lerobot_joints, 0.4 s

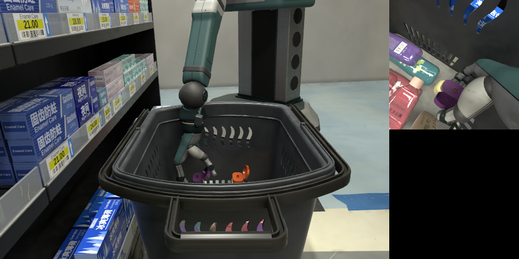R joints -24 103 46 20 76, 584 270 209, -23 54 -81, 58 -59 -56, 62, tips 15 11 125, 21 87 126, 4 90 125. Torso joints 351. Camera 1119 862 648, -62 -71 -34, -74 67 -5
{"j1.pos": -23.7, "j2.pos": 102.8, "j3.pos": 46.1, "j4.pos": 20.3, "j5.pos": 76.4, "grip.pos": 65, "thumb_x.pos": 15.0, "thumb_y.pos": 11.1, "thumb_z.pos": 125.1, "index_x.pos": 21.2, "index_y.pos": 86.8, "index_z.pos": 126.2, "middle_x.pos": 4.1, "middle_y.pos": 89.9, "middle_z.pos": 125.4, "t1.pos": 350.8}

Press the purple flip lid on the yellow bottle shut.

{"j1.pos": -23.5, "j2.pos": 101.4, "j3.pos": 47.8, "j4.pos": 20.2, "j5.pos": 76.2, "grip.pos": 43, "thumb_x.pos": 15.9, "thumb_y.pos": 23.6, "thumb_z.pos": 123.7, "index_x.pos": 20.5, "index_y.pos": 75.0, "index_z.pos": 125.5, "middle_x.pos": 4.1, "middle_y.pos": 79.6, "middle_z.pos": 124.8, "t1.pos": 350.8}
